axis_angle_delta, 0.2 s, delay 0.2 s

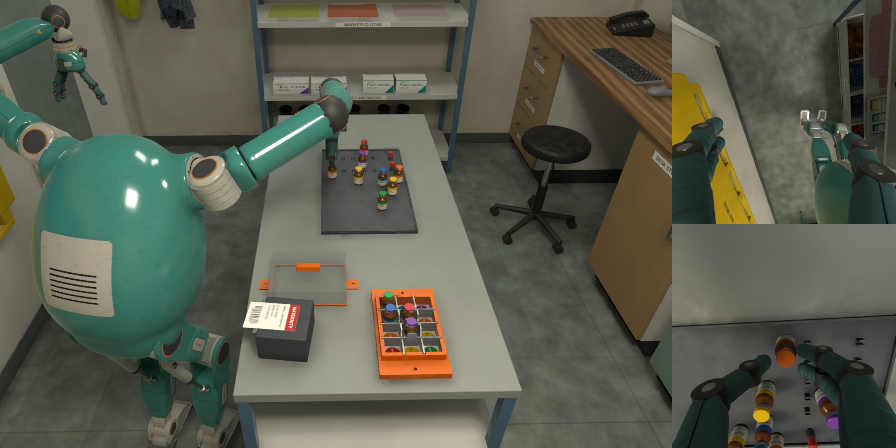R 526 -398 929, 0 0 -100, 97 25 0, 27, tips 0 -23 146, 12 22 147, -12 22 147. L 376 355 1126, 0 0 -100, 0 -100 0, 126, tips 0 75 145, 12 -74 147, -12 -74 147. Base. Camera -884 -760 1772, 77 19 -61, 24 -97 0

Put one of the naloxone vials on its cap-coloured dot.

right position: 0.1 0.0 -1.0; rotation: 0.17 -0.62 0.76 0.5; gripper: 2.7; thumb: 0.0 0.0 0.0; index: 0.0 0.0 0.0; middle: 0.0 0.0 0.0
left position: 0.0 0.0 0.0
base: 0.0 0.0 0.0
